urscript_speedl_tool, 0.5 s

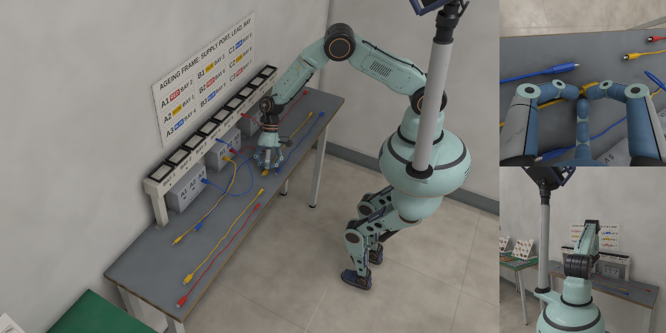R 72 1165 1211, -6 85 -52, -91 -27 -33, 12, tips 0 -15 132, 12 7 131, -12 7 131. Base. Camera 1178, 0 69 72, 100 0 0

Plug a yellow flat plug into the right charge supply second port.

speedl(in_tool([0.004, 0.019, 0.024, 0.00, 0.00, 0.00]), a=5)
rq_move(229)
set_thumb([0.000, -0.005, 0.007])
set_index([0.011, 0.006, 0.008])
set_middle([-0.011, 0.006, 0.008])
set_base([0.000, 0.000, 0.000])
